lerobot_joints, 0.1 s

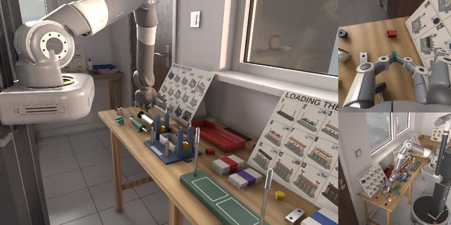R joints -34 58 22 105 -19 -22 73, 406 588 48, 12 68 -73, 99 -7 10, 2, tips 0 -13 175, 30 108 170, 0 12 177, -30 110 168. Torso joints 755. Base. Camera 236 -723 463, 21 92 -32, 98 -22 2
{"j1.pos": -33.8, "j2.pos": 58.5, "j3.pos": 21.8, "j4.pos": 105.4, "j5.pos": -19.5, "j6.pos": -21.5, "j7.pos": 73.4, "grip.pos": 1, "thumb_x.pos": 0.0, "thumb_y.pos": -13.3, "thumb_z.pos": 175.1, "index_x.pos": 30.3, "index_y.pos": 107.9, "index_z.pos": 170.1, "middle_x.pos": 0.0, "middle_y.pos": 11.7, "middle_z.pos": 177.0, "ring_x.pos": -30.3, "ring_y.pos": 110.3, "ring_z.pos": 168.2, "t1.pos": 755.1, "forward.pos": 0.0, "left.pos": 0.0, "turn_left.pos": 0.0}

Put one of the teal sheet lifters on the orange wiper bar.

{"j1.pos": -33.4, "j2.pos": 56.9, "j3.pos": 22.5, "j4.pos": 106.2, "j5.pos": -19.7, "j6.pos": -20.4, "j7.pos": 73.3, "grip.pos": 0, "thumb_x.pos": 0.0, "thumb_y.pos": 3.6, "thumb_z.pos": 167.0, "index_x.pos": 30.3, "index_y.pos": 103.9, "index_z.pos": 172.1, "middle_x.pos": 0.0, "middle_y.pos": -14.3, "middle_z.pos": 163.7, "ring_x.pos": -30.3, "ring_y.pos": 102.3, "ring_z.pos": 173.2, "t1.pos": 755.1, "forward.pos": 0.0, "left.pos": 0.0, "turn_left.pos": 0.0}
